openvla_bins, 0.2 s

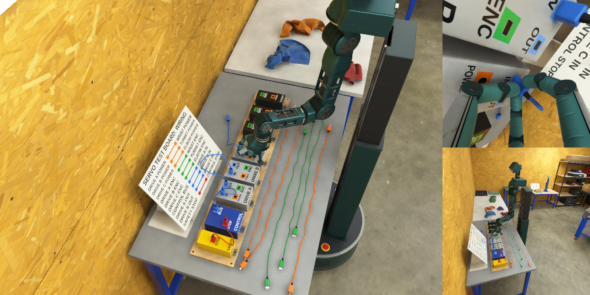R 89 20 1852, -58 35 74, -75 -58 -31, 11, tips 0 -3 142, 16 9 150, -17 10 150. Base. Camera 1556, -5 -62 -78

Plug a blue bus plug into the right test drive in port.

130 126 124 128 128 128 25 128 127 129 129 128 128 128 128 128 128 128 128
